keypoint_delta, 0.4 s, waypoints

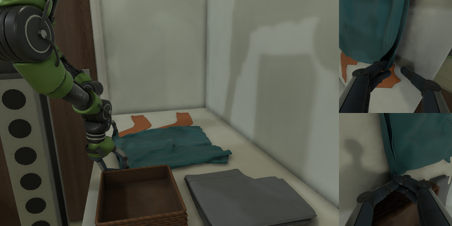R -175 436 780, 52 84 16, 80 -54 25, 0, tips 0 -2 140, 12 3 143, -12 6 144. L -291 437 1131, 51 84 17, -79 54 -29, 19, tips 0 19 146, 12 -17 147, -12 -16 147. Base. Camera 469, -1 28 96, 100 3 0

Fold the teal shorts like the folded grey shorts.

R500500500497502499504498502t500512493i500490495m500487493 L486483494487507492502500498t500504499i500495500m500495499 B500500500
